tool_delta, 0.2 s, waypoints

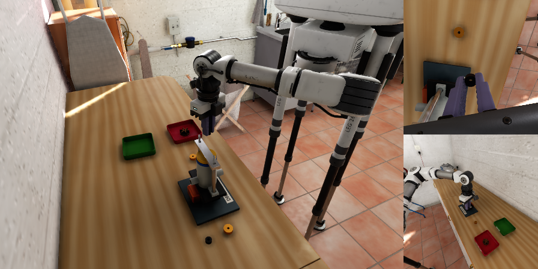R 11 475 664, 0 100 0, 71 0 71, 16. Base. Camera 1561, -1 60 80, 100 2 0

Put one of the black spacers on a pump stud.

R484470454500500500484 B500500500
